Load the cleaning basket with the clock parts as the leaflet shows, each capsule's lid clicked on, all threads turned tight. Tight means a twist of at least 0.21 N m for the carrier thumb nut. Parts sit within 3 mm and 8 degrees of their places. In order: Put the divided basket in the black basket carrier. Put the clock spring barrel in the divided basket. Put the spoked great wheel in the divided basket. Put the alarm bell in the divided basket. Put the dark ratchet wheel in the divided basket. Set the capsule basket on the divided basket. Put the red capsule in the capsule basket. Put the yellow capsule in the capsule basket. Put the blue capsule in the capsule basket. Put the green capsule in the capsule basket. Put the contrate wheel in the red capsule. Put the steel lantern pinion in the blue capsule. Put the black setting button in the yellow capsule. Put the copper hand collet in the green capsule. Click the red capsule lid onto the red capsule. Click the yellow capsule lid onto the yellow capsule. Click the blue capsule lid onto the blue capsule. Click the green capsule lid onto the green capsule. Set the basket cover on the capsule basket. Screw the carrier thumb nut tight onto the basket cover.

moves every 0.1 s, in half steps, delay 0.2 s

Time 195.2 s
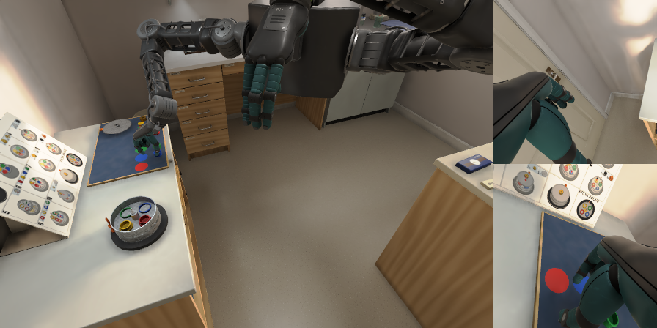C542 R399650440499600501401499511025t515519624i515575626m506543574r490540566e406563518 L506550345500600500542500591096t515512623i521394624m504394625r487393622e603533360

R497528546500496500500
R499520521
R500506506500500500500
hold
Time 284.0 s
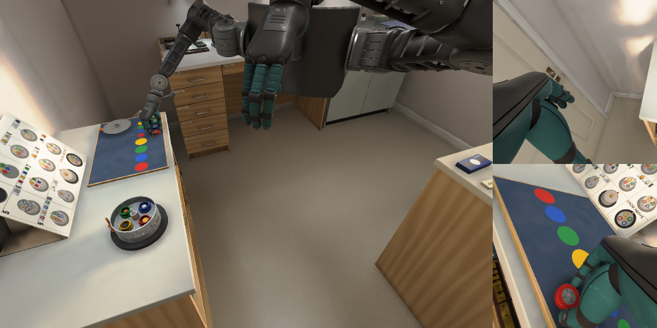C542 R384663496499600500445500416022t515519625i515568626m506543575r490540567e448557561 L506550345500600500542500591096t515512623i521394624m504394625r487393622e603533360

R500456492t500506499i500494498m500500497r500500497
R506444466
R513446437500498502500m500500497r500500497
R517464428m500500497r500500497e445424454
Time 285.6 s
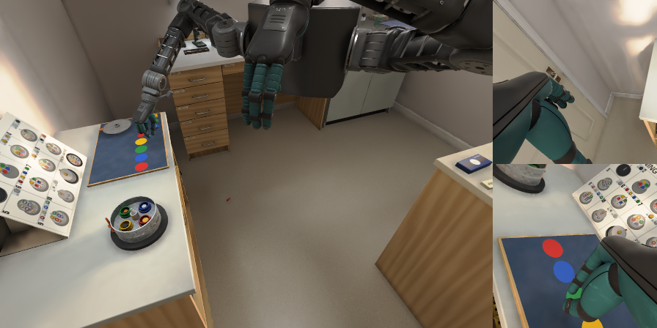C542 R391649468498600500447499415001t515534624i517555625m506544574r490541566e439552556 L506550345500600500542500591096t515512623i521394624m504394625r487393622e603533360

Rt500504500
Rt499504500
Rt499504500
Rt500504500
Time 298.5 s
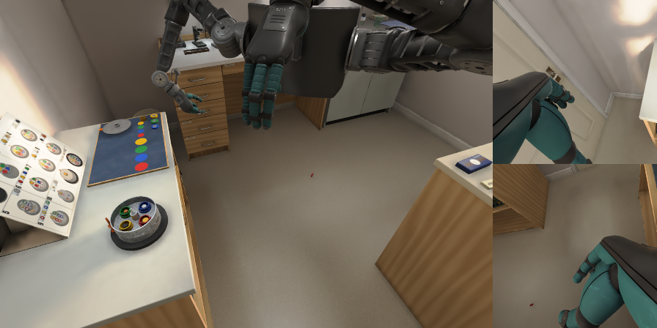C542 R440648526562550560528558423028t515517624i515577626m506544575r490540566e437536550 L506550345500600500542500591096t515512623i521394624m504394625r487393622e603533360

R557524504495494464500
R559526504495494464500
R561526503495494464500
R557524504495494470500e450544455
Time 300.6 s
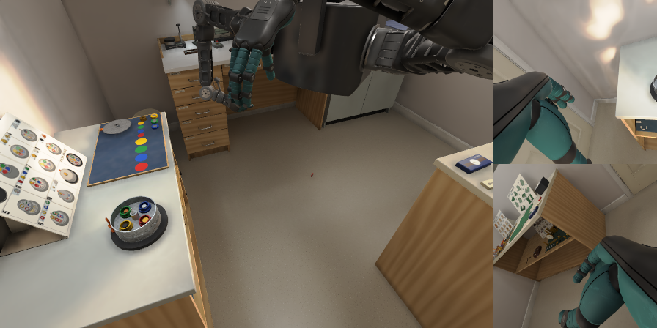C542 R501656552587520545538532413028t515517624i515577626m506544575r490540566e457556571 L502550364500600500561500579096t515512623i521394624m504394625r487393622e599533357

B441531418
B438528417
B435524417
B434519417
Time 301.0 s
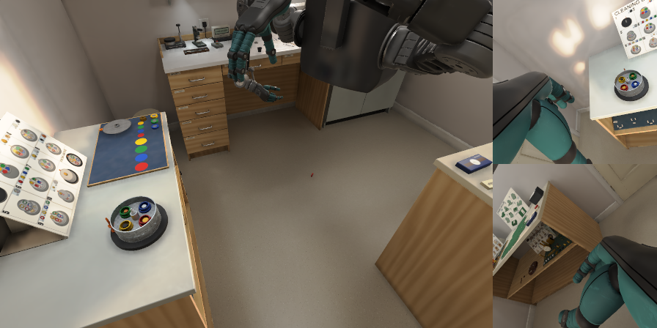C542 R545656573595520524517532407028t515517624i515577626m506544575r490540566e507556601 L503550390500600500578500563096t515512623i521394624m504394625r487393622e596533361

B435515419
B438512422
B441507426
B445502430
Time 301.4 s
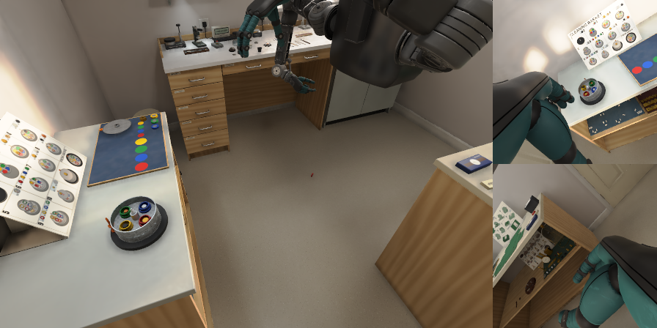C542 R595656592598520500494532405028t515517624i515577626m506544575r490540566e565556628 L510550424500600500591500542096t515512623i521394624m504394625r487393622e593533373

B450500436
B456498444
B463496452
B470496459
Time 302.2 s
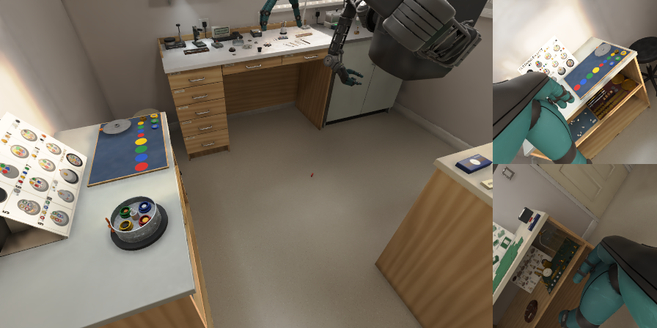C542 R663656606593520468463532413028t515517624i515577626m506544575r490540566e646555650 L527550475500600500599500510096t515512623i521394624m504394625r487393622e590533400

hold
hold
hold
hold
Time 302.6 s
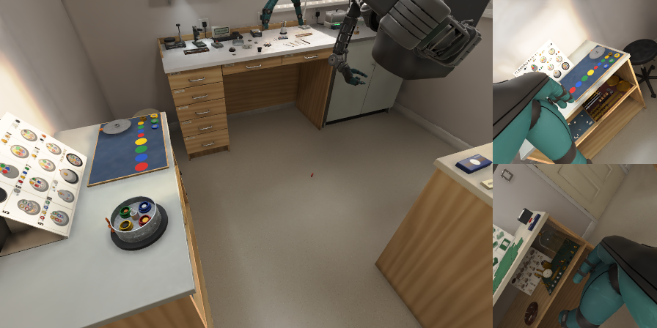C542 R667656606592520466461532413028t515517624i515577626m506544575r490540566e652555651 L528550479500600500600500508096t515512623i521394624m504394625r487393622e589533403

hold
hold
hold
R495506505502500501500
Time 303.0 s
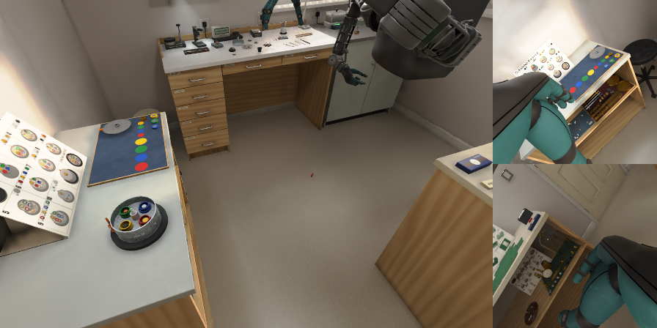C542 R667656606592520466461532413028t515517624i515577626m506544575r490540566e651555651 L528550479500600500600500508096t515512623i521394624m504394625r487393622e589533403

R487518514507498504500
R475534525512496507500e478510503
R463548534515494511500e464514505
R451564541520492516500e453518503
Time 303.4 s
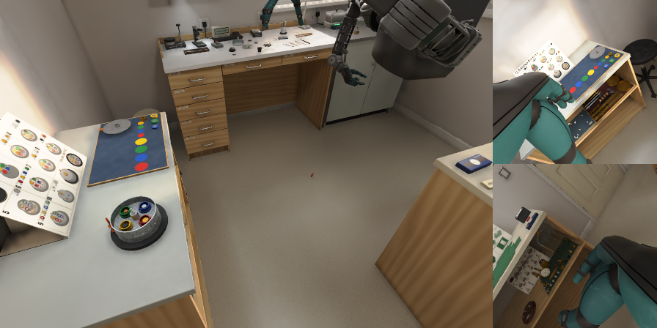C542 R666658607592522467461533414028t515517624i515577626m506544575r490540566e651556651 L528550479500600500600500508096t515512623i521394624m504394625r487393622e589533403

R435578545524490521500e449526502
R420592545527490526500e447536503
R402602543529492532500e444544500
R387614536527492534500
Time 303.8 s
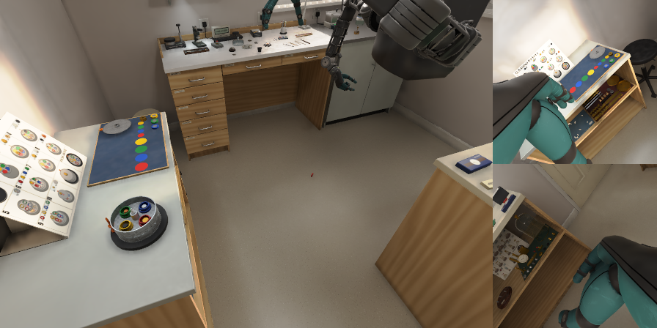C542 R656671616590535476462541417028t515517624i515577626m506544575r490540566e642561652 L528550479500600500600500508096t515512623i521394624m504394625r487393622e589533403

R374622523526494539500
R364626509525498543500e450576482
R361628496526504545500e463584476
R360636486525510549500e471596468
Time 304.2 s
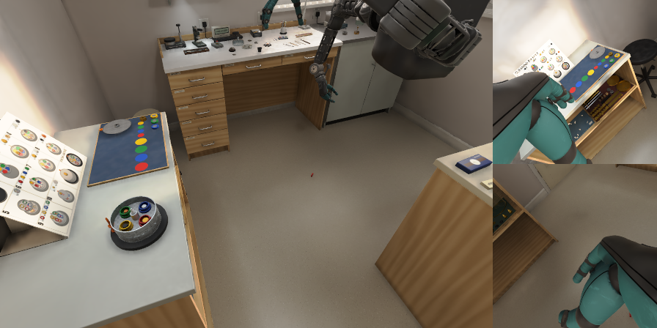C542 R633696624579560489455546423028t515517624i515577626m506544575r490540566e628573650 L528550479500600500600500508096t515512623i521394624m504394625r487393622e589533403

R365630472522516548500e480600462
R384620471523522544500e493598456
R407614476523528542500e508598451
R434608484524534537500e521594445
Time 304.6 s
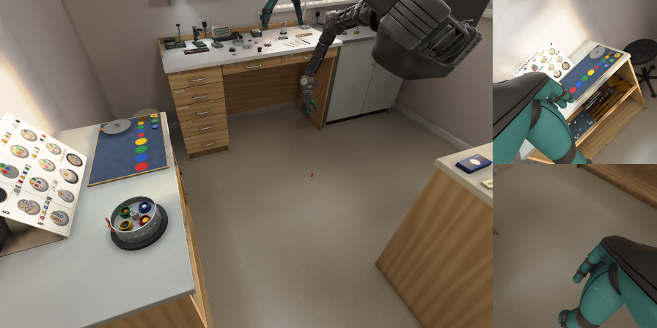C542 R603725621556583496436540434028t515517624i515577626m506544575r490540566e621592644 L528550479500600500600500508096t515512623i521394624m504394625r487393622e589533403

R462600495524542531500e533590444
R490590511525550525500e544580444
R523580525527552516500
R556572535527552510500
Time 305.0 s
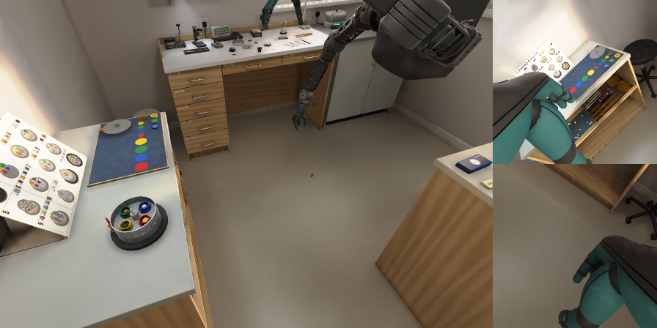C542 R587748617532595500414530459028t515517624i515577626m506544575r490540566e625613632 L528550479500600500600500508096t515512623i521394624m504394625r487393622e589533403

R582564539528550505500
R606556544527548500500
R611544540526544496500
R612534536523538492500
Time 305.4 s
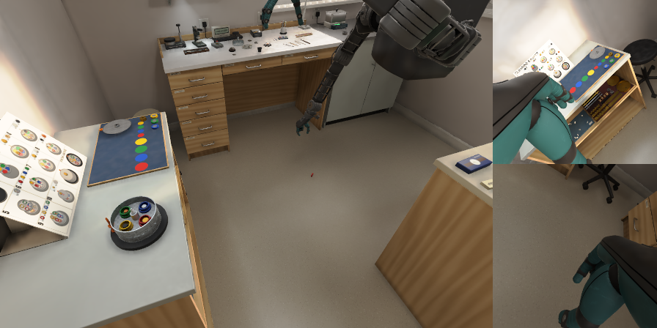C542 R596764624526596507404526499028t515517624i515577626m506544575r490540566e636626620 L528550479500600500600500508096t515512623i521394624m504394625r487393622e589533403

R604524528519530493500e539518466
R588516521517522494500e536514470
R567510514513516493500e524510480
R537504507507510496500e512504489
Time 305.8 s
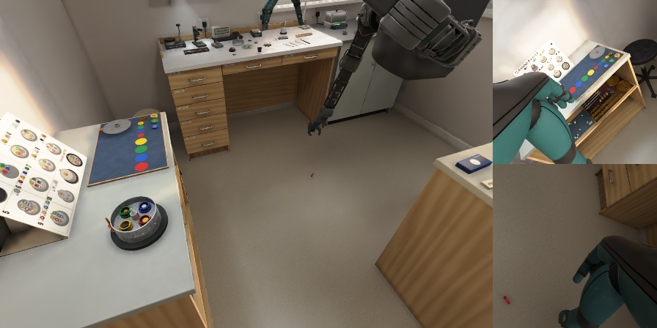C542 R620772632533593514409528530028t515517624i515577626m506544575r490540566e645632612 L528550479500600500600500508096t515512623i521394624m504394625r487393622e589533403

Re505502495
R502500501
hold
hold
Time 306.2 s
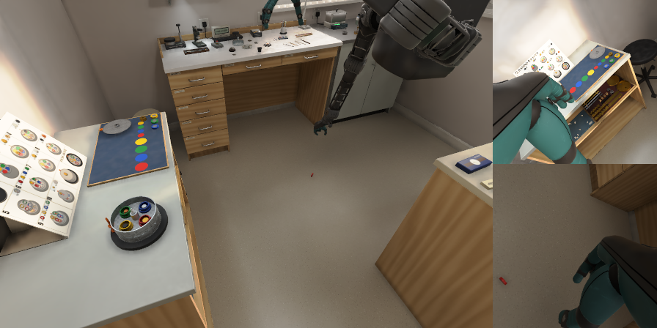C542 R629773634537591517413528539028t515517624i515577626m506544575r490540566e649633609 L528550479500600500600500508096t515512623i521394624m504394625r487393622e589533403

hold
R498504500 L500504500
R498510500e498510500 L500510500e500510500
R500518498e501518504 L500518500e500520500
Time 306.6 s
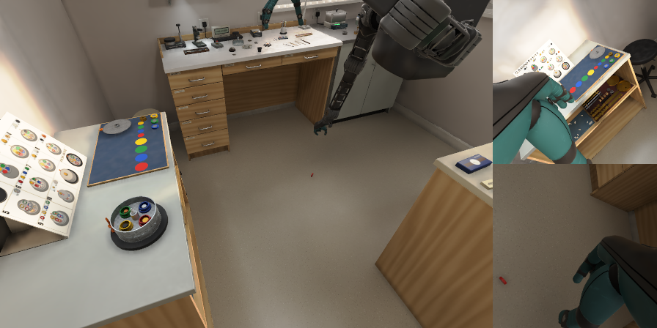C542 R629773634537591517413528539028t515517624i515577626m506544575r490540566e649633609 L528550479500600500600500508096t515512623i521394624m504394625r487393622e589533403

R500526500e503526505 L500526500e500526500
R500532500e500532502 L500532500e500532500
R500540500e500538500 L500538500e500538500
R500546500e497546495 L500544500e500544500
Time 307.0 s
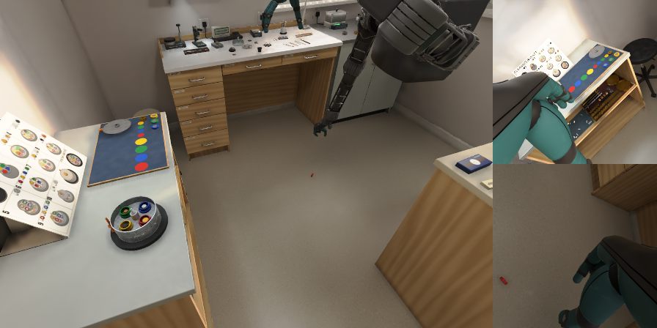C542 R629776634537591517413529539028t515517624i515577626m506544575r490540566e649637609 L528553479500600500600500508096t515512623i521394624m504394625r487393622e589536403

R500552500e492552485 L500550500e500548498
R500554500e486554479 L500554500e500550498
R500548498e493548489 L500548500e500546498
R500542500e500542502 L500542500e500542500
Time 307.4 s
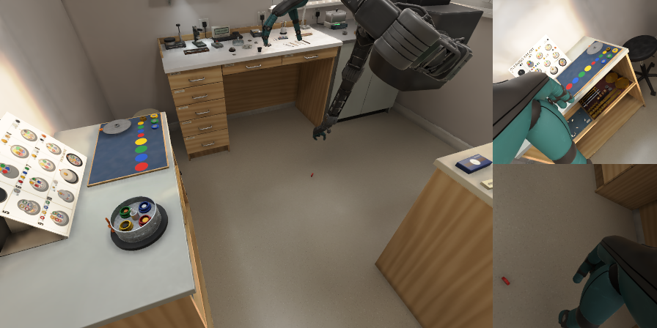C542 R629786634537591517413528539028t515517624i515577626m506544575r490540566e648647607 L528563479500600500600500508096t515512623i521394624m504394625r487393622e589546402

R500542502e500544500 L500542500e500542500
R500544502e497544495 L500544500e500544500
R500542498e500542500 L500542500e500542500
R500542498e500542502 L500542500e500542500
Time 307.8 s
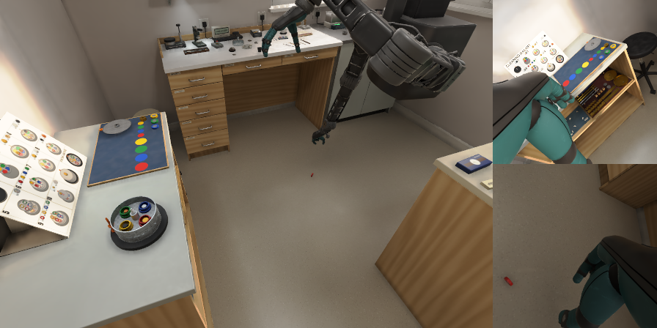C542 R629796634537591517413528539028t515517624i515577626m506544575r490540566e647657606 L528573479500600500600500508096t515512623i521394624m504394625r487393622e589555402

R500540502e503540503 L500540500e500542500
R500542500e500544498 L500542500e500542500
R500542500e500542498 L500542500e500540500
R500542498e500540502 L500542500e500540500
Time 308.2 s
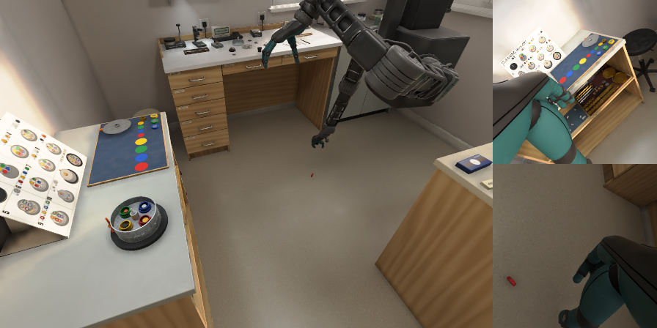C542 R629805634537591517413529539028t515517624i515577626m506544575r490540566e647666606 L528582479500600500600500508096t515512623i521394624m504394625r487393622e589564402

R500540500e504540507 L500538500e500540500
R500542502e500542502 L500542500e500544500
R500542502e500542500 L500542500e500544500
R500542500e502542501 L500542500e500542500
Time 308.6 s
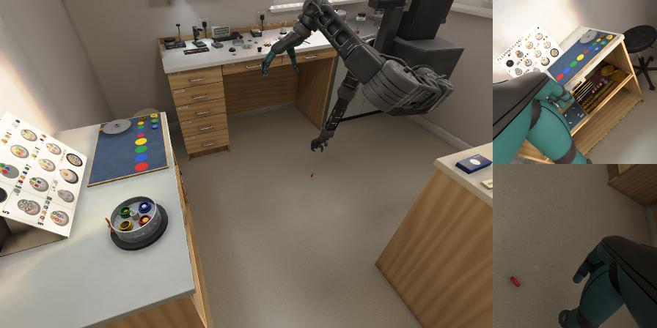C542 R629814634537591517413528539028t515517624i515577626m506544575r490540566e647674606 L528591479500600500600500508096t515512623i521394624m504394625r487393622e589573402

R500544500e500544500 L500542500e500542500
R500546500e497546497 L500546500e500544500
R500542500e500542500 L500544500e500544500
R500542498e499542496 L500544500e500544500
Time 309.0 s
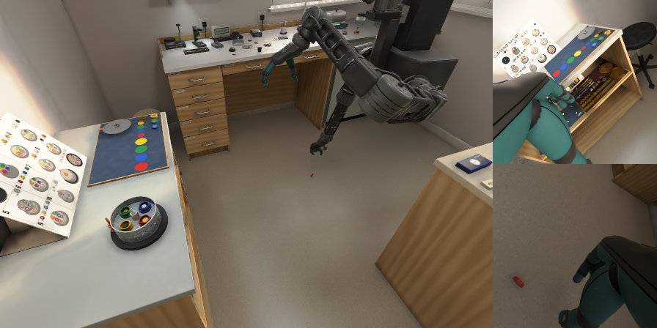C542 R629823634537591517413528539028t515517624i515577626m506544575r490540566e647684606 L528600479500600500600500508096t515512623i521394624m504394625r487393622e589582402

R500540500e500542498 L500540500e500542500
R500540500e503540503 L500538500e500540500
R500540502e503540505 L500540500e500540500
R500544500e497544497 L500546502e500542500
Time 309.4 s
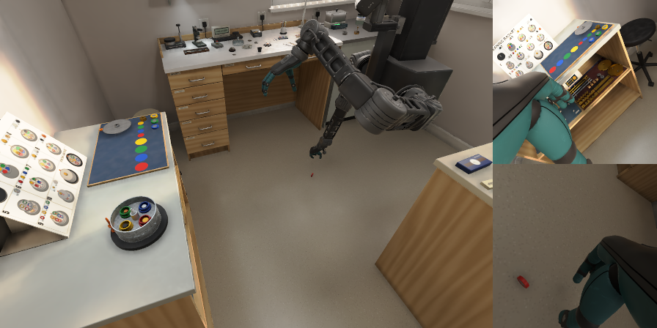C542 R629832634537591517413529539028t515517624i515577626m506544575r490540566e647693605 L528609479500600500600500508096t515512623i521394624m504394625r487393622e589591402

R500544500e497544497 L500544500e500542500
R500542498e503540503 L500540498e500542500
R500542500e500542502 L500542500e500544500
R500542502e500542500 L500542502e500542500
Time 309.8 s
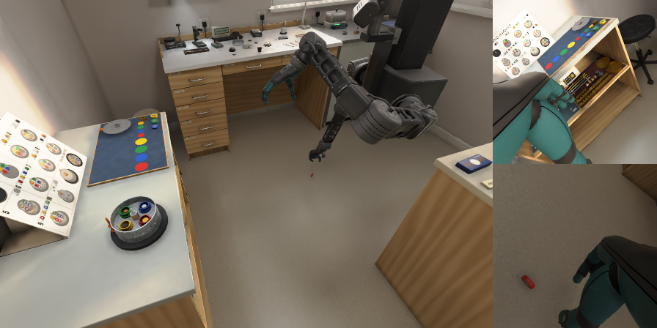C542 R629841634537591517413529539028t515517624i515577626m506544575r490540566e647702605 L528618479500600500600500508096t515512623i521394624m504394625r487393622e589600402

R500542500e500542500 L500542500e500542500
R500542498e500542502 L500542500e500542500
R500542500e502542501 L500542500e500542500
R500538500e507538511 L500538500e500540502
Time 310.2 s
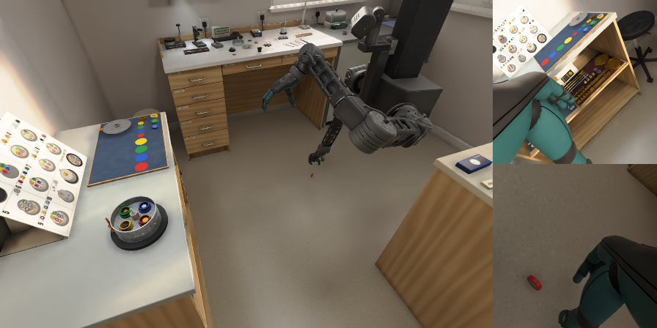C542 R629850634537591517413529539028t515517624i515577626m506544575r490540566e647711606 L528627479500600500600500508096t515512623i521394624m504394625r487393622e589609402

R500532500e514530521 L500532500e500538502
R500524502e511522518 L500524500e500530502
R500516502e504516507 L500516500e500518502
R500508500e500508500 L500508500e500508500
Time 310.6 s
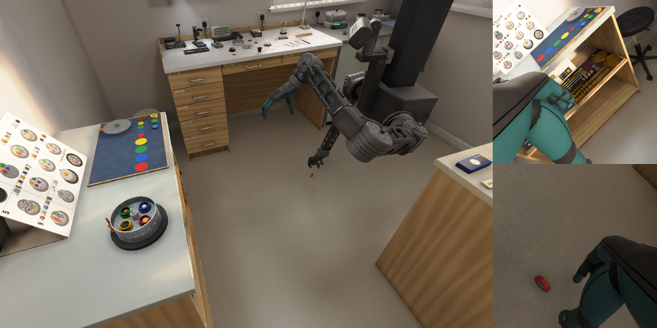C542 R629858633537591517413528539028t515517624i515577626m506544575r490540566e648719608 L528635479500600500600500508096t515512623i521394624m504394625r487393622e589618402

hold
hold
hold
R496504501499506502500t500505500i500493499
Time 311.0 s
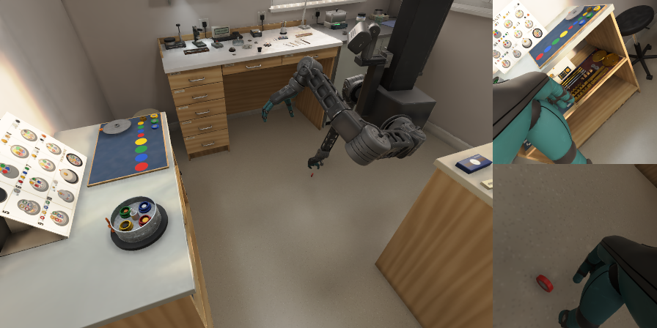C542 R629860634537591517413528539028t515517624i515577626m506544575r490540566e649721609 L528637479500600500600500508096t515512623i521394624m504394625r487393622e589620403

R494508500499510502500
R493510498499512504500i500494500
R493508496499514504500t500504500i500497500
R496508499499514504500t500499500i501500500
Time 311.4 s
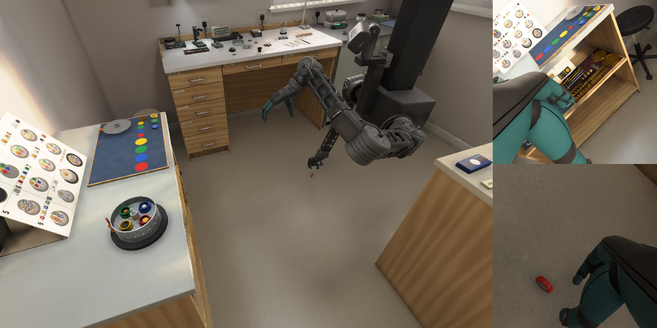C542 R629861634537592515414528542022t515521624i515571625m506544574r490540566e648722608 L529637479500600500600500508096t515512623i521394624m504394625r487393622e589620403

R494508501497514505500t501504499i501495499m500500498r500500499
R494508501497514505500t500502500i500499500m499500500r500500501
R495508497499512504500t500503500i500497500m500500499r500500499
Rt500503500i500498500m500500498r500500498
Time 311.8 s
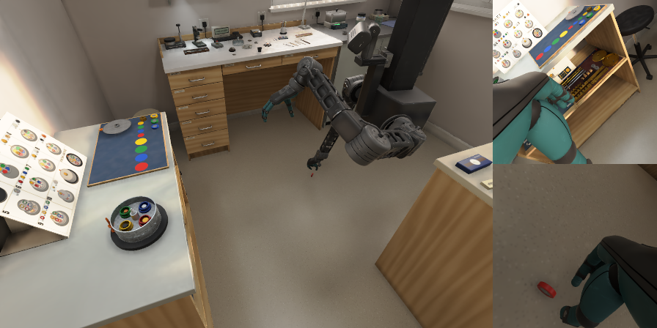C542 R627863634535593510418526551018t515523624i516569625m506544574r490540566e645724603 L528637479500600500600500508096t515512623i521394624m504394625r487393622e589620403

R498502499500502502500t500501500i500499500m500500501r499500500
R500500502t500499500i499502500r500500501
hold
L500502500
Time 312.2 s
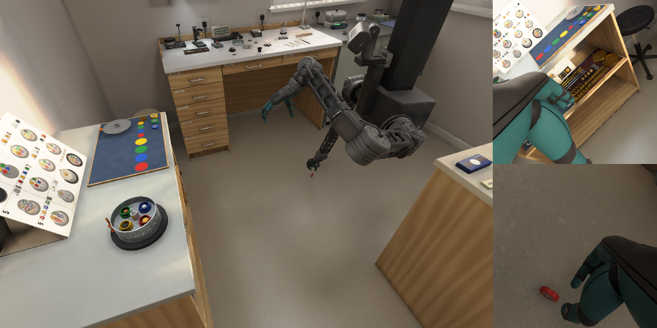C542 R626864633533594508420524555013t515527624i516566625m506543573r490540564e643725600 L528637479500600500600500508096t515512623i521394624m504394625r487393622e589620403

R500510500e502510501 L500510500e500510500
R500526500e500526502 L500526500e500526500
R500544500e487544489 L500542500e500542500
R500552502e470554470 L500550500e500548498
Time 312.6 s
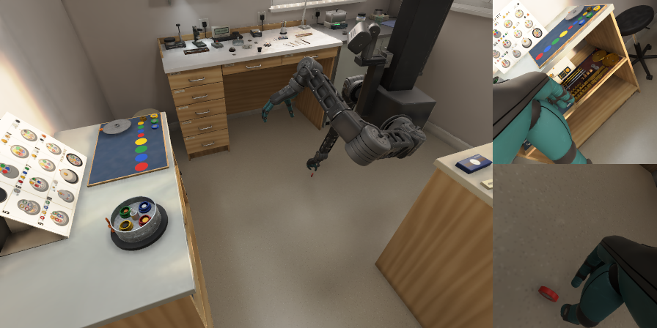C542 R627864633533594508420524555016t515525624i515568625m506543574r490540566e643726600 L528638479500600500600500508096t515512623i521394624m504394625r487393622e589621403

R500552498e470556470 L500550500e500548498
R499546496e498544499 L500544498e500544500
R499530502e535526534 L500530500e500536502
R503512505e532510529 L500514502
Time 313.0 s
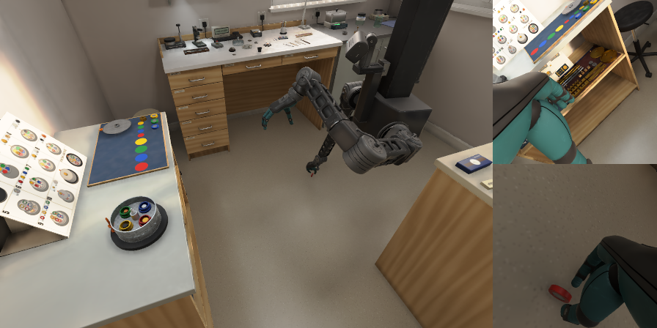C542 R627875633533594508420524555016t515525624i515568625m506543574r490540566e639736596 L528648479500600500600500508096t515512623i521394624m504394625r487393622e589630402

Re511500510
hold
hold
hold
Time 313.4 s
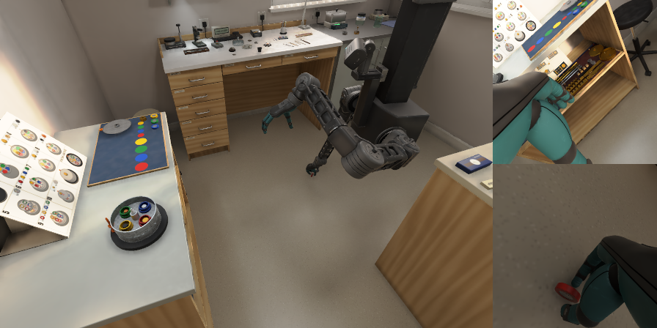C542 R627878634534594508420524555016t515525624i515568625m506543574r490540566e643740601 L529652479500600500600500508096t515512623i521394624m504394625r487393622e589635403

Rt500504500i500496500
R503500503
Rt500504500i500496500
Rt500503500i500496500
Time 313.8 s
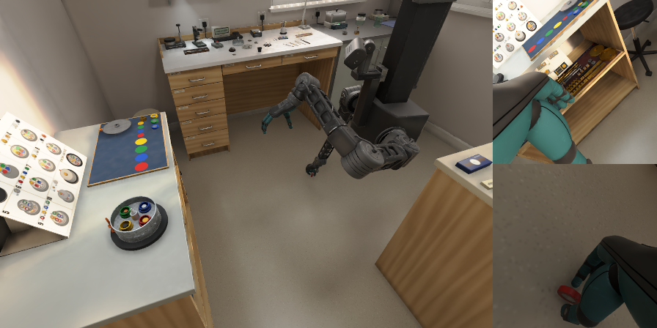C542 R627878633533594508420524555014t515526624i515568625m506543574r490540566e643740600 L528652479500600500600500508096t515512623i521394624m504394625r487393622e589635403

Rt500503500i500496500
Rt500503500i501495500
Rt500503500i501495500
Rt500503500i501495500
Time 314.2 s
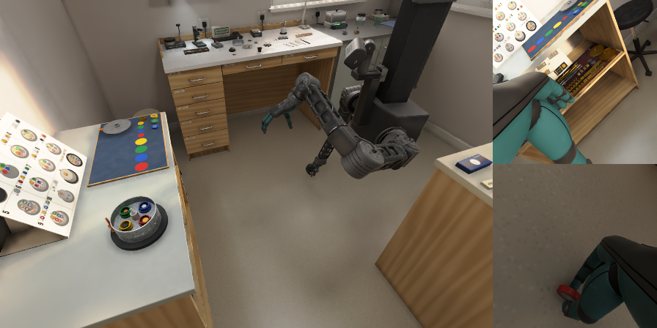C542 R627879633533594508420524555007t515531624i515562625m506543574r490540566e643740600 L528652479500600500600500508096t515512623i521394624m504394625r487393622e589635403

Rt499503500i500495500
Rt499498500i500495500
Rt500497500i500495500
Rt500501500i500498500
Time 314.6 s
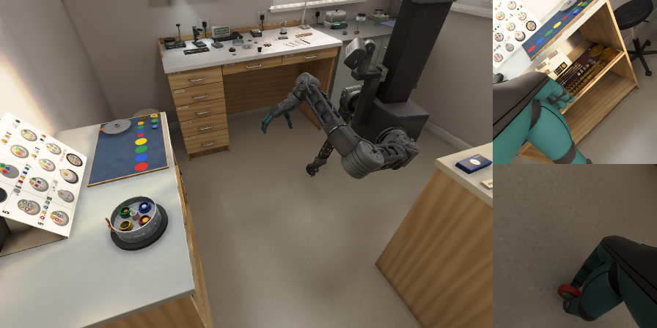C542 R627879633533594508420524555001t515534624i516556626m506543575r490540566e643740600 L528652479500600500600500508096t515512623i521394624m504394625r487393622e589635403

Rt501508499i501495498m500500498r500500499
Rt501510498i501494497m500500497r500500497
Ri501493497m500500497
Rm500500497r500500497
